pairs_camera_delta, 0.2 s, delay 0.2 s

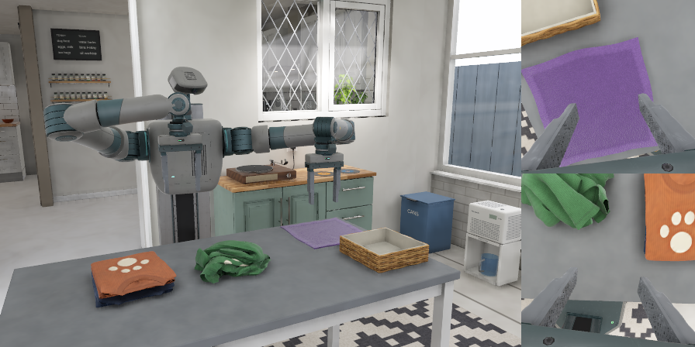R -244 45 1298, 1 98 19, -95 7 -31, 84. L 224 93 1479, 1 98 19, -95 7 -29, 84. Base. Camera 517, -1 -98 -19

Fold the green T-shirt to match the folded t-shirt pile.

R: position x=+19 y=+35 z=-27 rotation rx=-0.1 ry=-6.9 rz=-1.7 grip=-44 | L: position x=-60 y=+26 z=-53 rotation rx=+0.2 ry=+8.8 rz=+1.8 grip=-24
